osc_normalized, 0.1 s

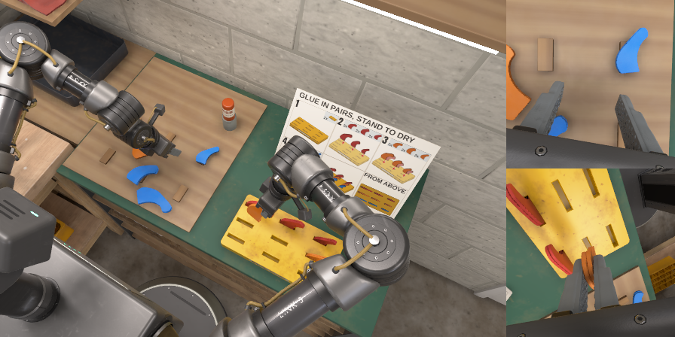R 469 -197 184, -22 14 -96, -96 14 24, 9. L 516 176 125, 38 -5 -92, -14 -99 -1, 59. Base. Camera 160 -327 1116, 38 22 -90, 51 -86 1

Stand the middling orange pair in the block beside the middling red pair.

[-0.012, -0.102, -0.037, -0.035, -0.067, 0.067, 0.86, -0.001, 0.091, -0.032, -0.009, 0.059, 0.086, -0.07, 0.000, 0.000, 0.000]
